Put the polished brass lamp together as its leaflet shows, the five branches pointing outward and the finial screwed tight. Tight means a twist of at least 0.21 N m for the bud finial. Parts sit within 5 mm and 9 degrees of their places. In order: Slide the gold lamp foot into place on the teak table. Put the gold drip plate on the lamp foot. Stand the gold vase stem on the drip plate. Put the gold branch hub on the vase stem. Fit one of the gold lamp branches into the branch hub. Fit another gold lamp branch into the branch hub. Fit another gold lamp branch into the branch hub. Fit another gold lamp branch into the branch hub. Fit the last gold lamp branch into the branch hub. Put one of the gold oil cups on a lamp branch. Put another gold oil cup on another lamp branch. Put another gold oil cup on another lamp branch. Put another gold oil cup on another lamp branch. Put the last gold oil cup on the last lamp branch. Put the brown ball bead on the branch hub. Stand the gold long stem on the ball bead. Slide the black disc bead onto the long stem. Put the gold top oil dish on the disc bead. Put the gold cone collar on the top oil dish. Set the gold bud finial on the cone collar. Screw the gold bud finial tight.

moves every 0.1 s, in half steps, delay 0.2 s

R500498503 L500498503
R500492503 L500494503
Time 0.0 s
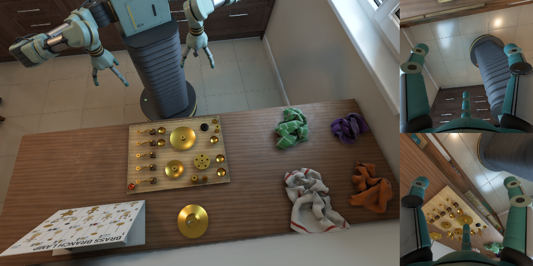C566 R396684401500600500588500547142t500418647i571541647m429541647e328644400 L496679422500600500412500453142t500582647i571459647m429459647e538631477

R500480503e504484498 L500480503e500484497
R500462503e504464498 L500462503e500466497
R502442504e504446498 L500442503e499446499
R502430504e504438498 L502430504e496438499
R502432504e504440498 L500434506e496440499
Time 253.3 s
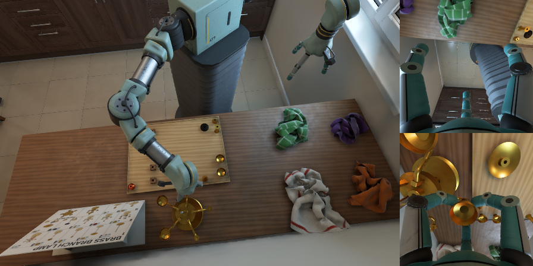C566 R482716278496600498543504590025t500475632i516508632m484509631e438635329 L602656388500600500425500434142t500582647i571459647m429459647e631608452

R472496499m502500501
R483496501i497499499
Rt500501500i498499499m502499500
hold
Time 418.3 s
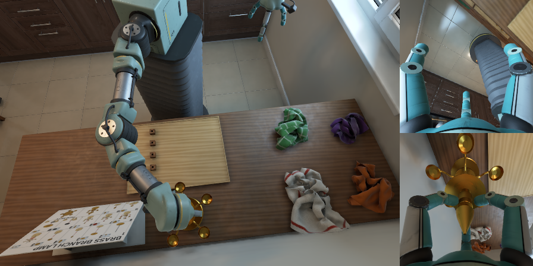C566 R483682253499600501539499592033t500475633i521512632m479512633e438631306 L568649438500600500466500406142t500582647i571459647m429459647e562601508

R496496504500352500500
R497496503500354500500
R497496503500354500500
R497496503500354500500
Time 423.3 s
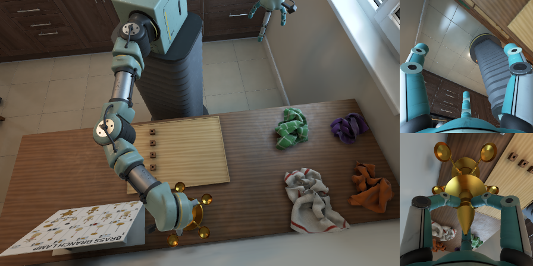C566 R483683253499600501519500598022t500479632i517508632m484509632e437631306 L568649438500600500466500406142t500582647i571459647m429459647e563601508

R500496506500648500500m505495497
R502496504500646500500
R500496503500646500500
R500496503500646500500
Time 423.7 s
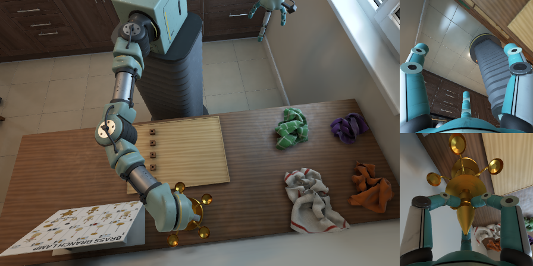C566 R483683253499600501585500553022t500480632i516508631m483508632e438632306 L568649438500600500466500406142t500582647i571459647m429459647e563601508

R499496504500648500500
R497496503500648500500
R497496503500648500500
R497496503500648500500
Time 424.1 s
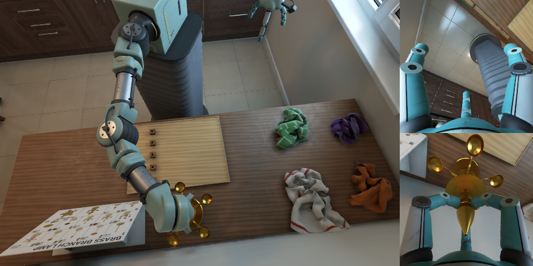C566 R483683252500600501597500474022t500480632i516509631m483508632e438634306 L568649438500600500466500406142t500582647i571459647m429459647e563601508

R497496503499648499500
R496496504499638499500
R496496504499608499500
R496494504500578500500
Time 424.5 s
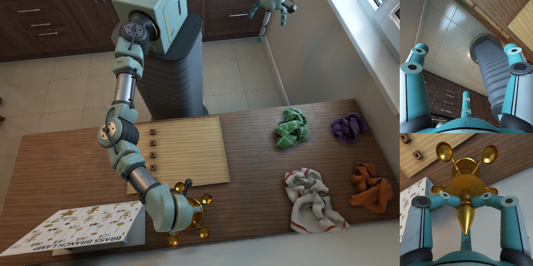C566 R483683252501600500548500412022t500480632i516509631m483508633e438635306 L568649438500600500466500406142t500582647i571459647m429459647e563601508

R497494503500556500500i494498497m507496496e514514502
R499496504500536500500
hold
hold
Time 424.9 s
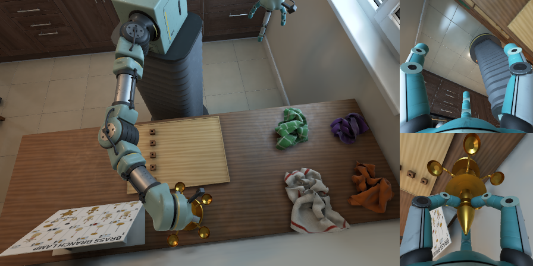C566 R483683252501600500511500401022t500480632i516509632m484509633e438637306 L568649438500600500466500406142t500582647i571459647m429459647e562601508

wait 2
Rt500502499i497499498m503497498
Rt500501500i499500500m501500500
Rt500499500i501501500m499501500
Rt500497500i502501500m498501500
R497496503t500496500i503502500m497501500
hold
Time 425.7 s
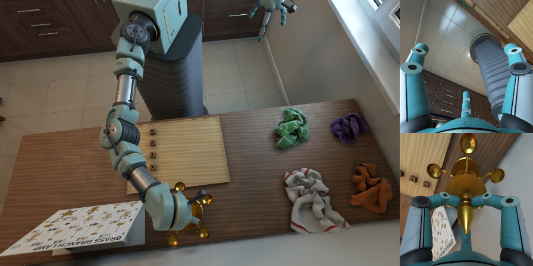C566 R483683252501600500508500400025t500479632i518509632m482510633e438637306 L568649438500600500466500406142t500582647i571459647m429459647e562601508

Rt500499500m497502500
Ri502501500
Ri501501500
hold
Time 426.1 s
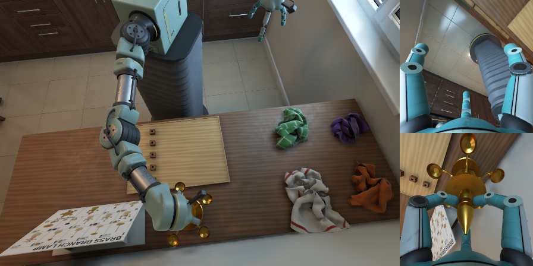C566 R483683252501600500508500400032t500476632i521511632m479512633e438637306 L568649438500600500466500406142t500582647i571459647m429459647e562601508

R497496506500490500500
R497496506500470500500
R499496504500438500500
R499496504500402500500
R499498504500376500500
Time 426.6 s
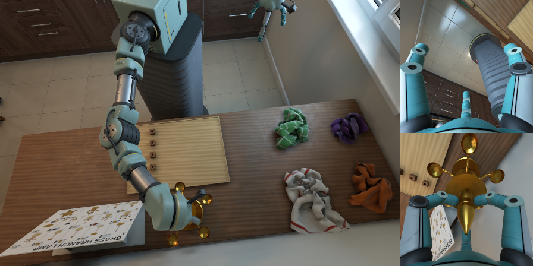C566 R483683252501600500517500401033t500476632i521512632m478512633e438637306 L568649438500600500466500406142t500582647i571459647m429459647e562601508

R500498506500360500500e510482498
R500496506499354499500
R500496506499354499500
R497496506500354500500
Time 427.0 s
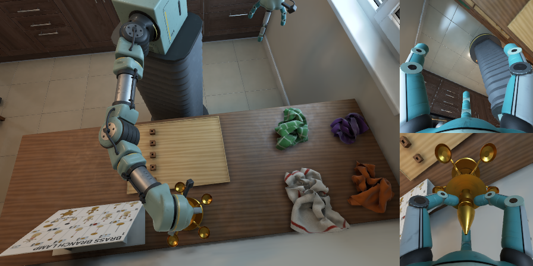C566 R483683252501600501575500433033t500476632i521512632m478512633e438634306 L568649438500600500466500406142t500582647i571459647m429459647e562601508

R497496506500354500500
R497496506500352500500
R500496506500352500500
R497496506500352500500
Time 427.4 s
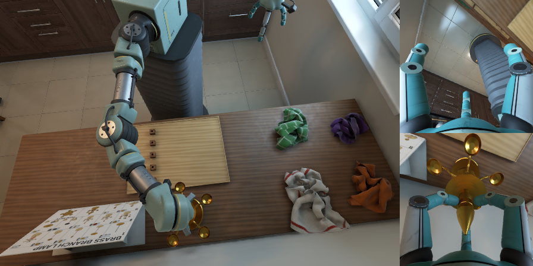C566 R483683253500600501600500509033t500476632i521512632m478512633e438633306 L568649438500600500466500406142t500582647i571459647m429459647e562601508

R497496506500352500500
R497496506500352500500
R496496504500352500500
R496496504500352500500
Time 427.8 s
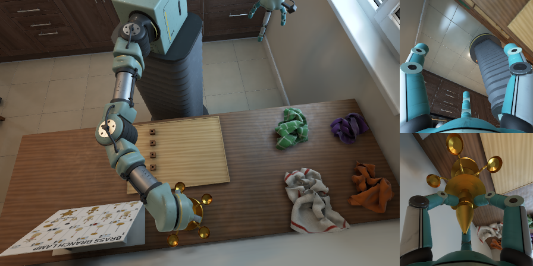C566 R483683253499600501561500579033t500476632i521512632m478512633e438631306 L568649438500600500466500406142t500582647i571459647m429459647e562601508

R496496504500354500500
R496496504499354499500
R497498503499354499500
R497498503499352499500
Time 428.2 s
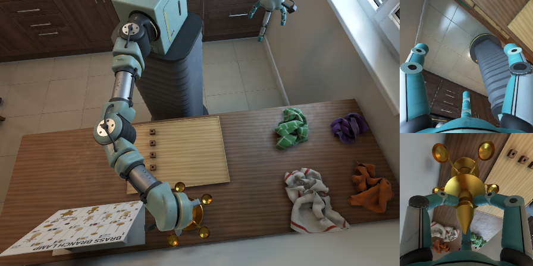C566 R483683253498600500484499599033t500476632i521512632m478512633e437630306 L568649438500600500466500406142t500582647i571459647m429459647e562601508

R497496503500352500500
R496496502500352500500
R496496502500352500500
R499496501500352500500
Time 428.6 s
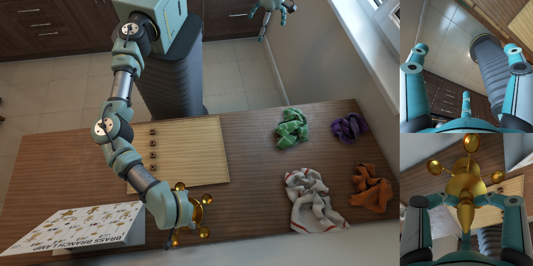C566 R483683253499600499417500555033t500476632i521512632m478512633e436630306 L568649438500600500466500406142t500582647i571459647m429459647e562601508

R497496503500352500500
R500496503500354500500
R499496501499354499500
R499496501499364499500
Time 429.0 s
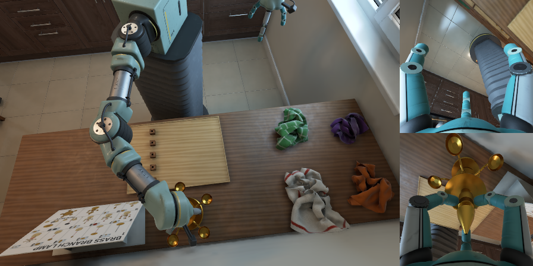C566 R483683253500600499403500476033t500476632i521512632m478512633e435629306 L568649438500600500466500406142t500582647i571459647m429459647e562601508

R499496501499384499500
R499496504500416500500
R499496504500450500500
R499496504
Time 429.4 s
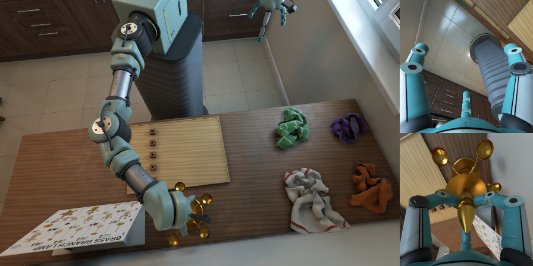C566 R483683252501600499443500418033t500476632i521512632m478512633e435628306 L568649438500600500466500406142t500582647i571459647m429459647e562601508

hold
hold
hold
Rt500504500i497499500m504498499
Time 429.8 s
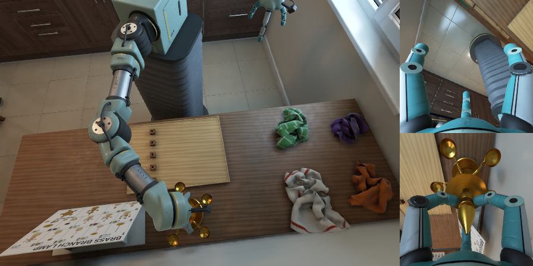C566 R483683252502600499457500410033t500476632i521512632m478512633e435628306 L568649438500600500466500406142t500582647i571459647m429459647e562601508

Rt500505500i496498500m505497499
Rt500505500i496498500
Rt500501500i496497500m504498500
Rt500498500i501500500m504498500
Rt500503497i494496496m506497496
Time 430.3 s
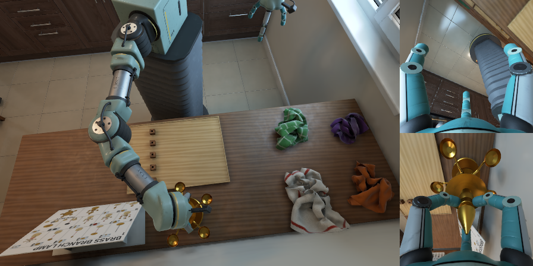C566 R483683252502600499456500410024t500479633i517510633m483510633e435628306 L568649438500600500466500406142t500582647i571459647m429459647e562601508

Rt500510494i487493491m512493491
Rt500511493i485492489m514492489
R499494504500502500500t500509496i487493492m512494492
R499494504500520500500t500509495i487493491
R499494504500544500500m513493491
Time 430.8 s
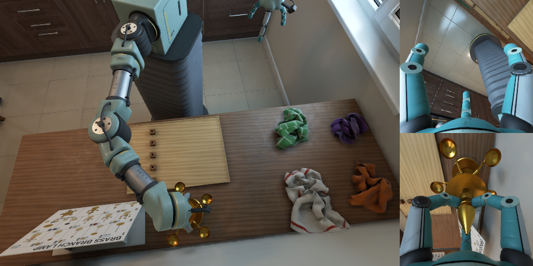C566 R483683252501600499456500410022t500480631i516509632m484509632e435628306 L568649438500600500466500406142t500582647i571459647m429459647e562601508

R499496504500578500500i486492491
R499496504500608500500t500510494i486492490
R499496504499628501500m514492490
R497496506499636501500i485492490
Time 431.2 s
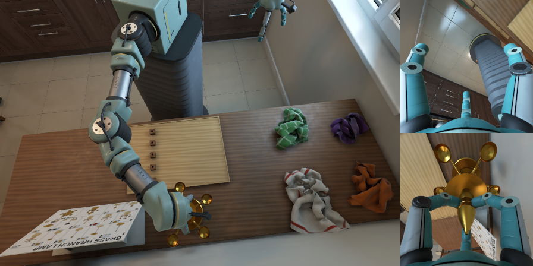C566 R483683252501600499428500431022t500480632i516509632m484509632e435629306 L568649438500600500466500406142t500582647i571459647m429459647e562601508

R497496506499640501500t500512493i484491488m516491488
R497496506500640500500t500513492i482490486m517490486
R497496506500640500500
R497496506500640500500
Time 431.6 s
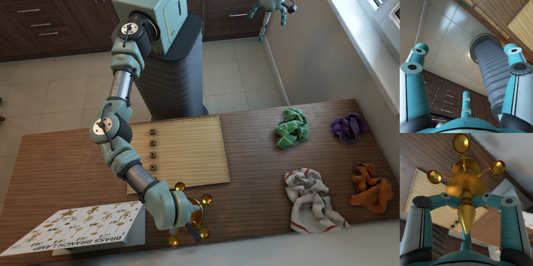C566 R483683253500600499400500500021t500481632i516509632m485509632e435629306 L568649438500600500466500406142t500582647i571459647m429459647e562601508

R497496506500642500500
R497496506500642500500
R497496506500642500500
R497496506500642500500
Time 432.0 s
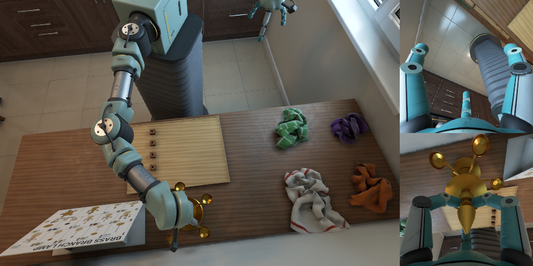C566 R483683253499600499429500570021t500480632i516509632m485509632e436630306 L568649438500600500466500406142t500582647i571459647m429459647e562601508

R497496506501642501500
R497496506501642501500
R497496506501640501500
R499496507500640500500
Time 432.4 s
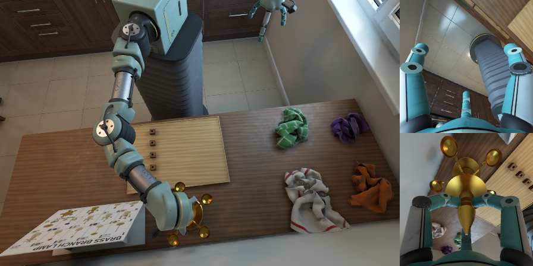C566 R483683252499600500500500600021t500480632i517509632m485509632e437631306 L568649438500600500466500406142t500582647i571459647m429459647e562601508

R499496507500642500500
R499496507501642499500
R499496507501642499500
R499496507501642499500
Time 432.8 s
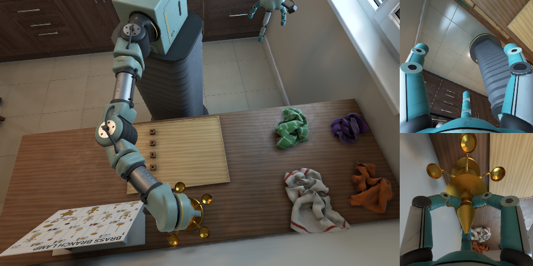C566 R483683252499600501570500572022t500480632i517508632m485509632e438632306 L568649438500600500466500406142t500582647i571459647m429459647e562601508

R499496507500642500500i480492486m515489487
R499496504500640500500i479495486m514486487
R499496504500624500500i478499487m513483487
R499496504500600500500
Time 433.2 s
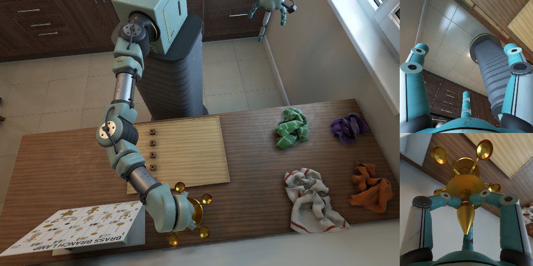C566 R483683252500600501600500502022t500481632i519503631m488515631e438634306 L568649438500600500466500406142t500582647i571459647m429459647e562601508

R499496504500566500500i477502487m510479487
hold
Ri479501488m509476486
hold
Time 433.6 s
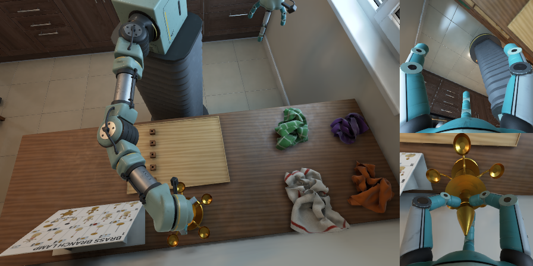C566 R483683253501600501591500459021t500480632i516505631m489516631e438634306 L568649438500600500466500406142t500582647i571459647m429459647e562601508

Rt500514490i481501488m508475486
hold
R496496502500508500500i481502489m507474486
R496496502500520500500
R496496502500540500500i482502489m507473485
